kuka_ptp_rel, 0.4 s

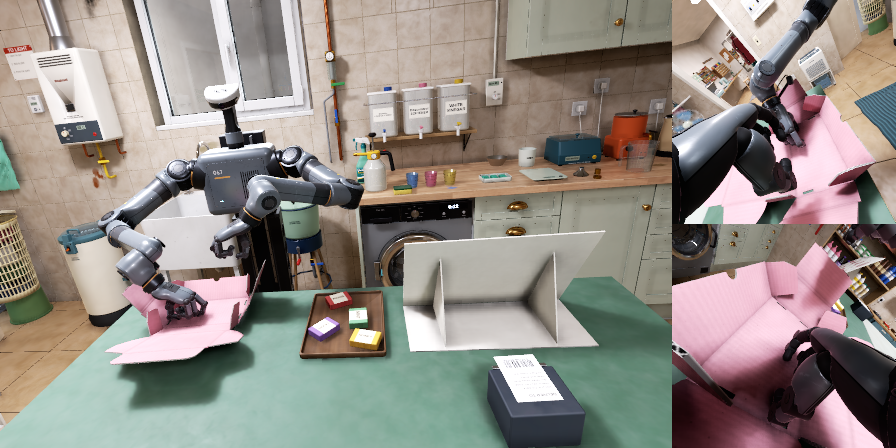R joints 42 53 -47 99 92 -62 -46, 556 -126 2, 1 0 -100, 9 100 1, 26, tips 17 17 107, 27 76 109, 6 44 75, -13 40 67. L joints 49 51 -38 113 93 -68 -23, 527 30 166, 1 -14 -99, -12 98 -14, 14, tips 17 -25 107, 26 -67 109, 6 -44 75, -13 -40 67. Torso joints 661. Base. Camera 1535 335 614, -94 1 -35, 5 99 -10

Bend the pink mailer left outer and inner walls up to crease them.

R: GRIP(27.9)
R: SET_index({index_x 0.0, index_y 1.0, index_z -0.1})
L: PTP_REL {A1 -0.30, A2 3.95, A3 -1.88, A4 9.08, A5 -12.84, A6 1.96, A7 22.54}
L: GRIP(21.1)
L: SET_thumb({thumb_x -0.1, thumb_y 3.2, thumb_z 0.0})
L: SET_index({index_x 0.0, index_y -3.3, index_z -0.1})
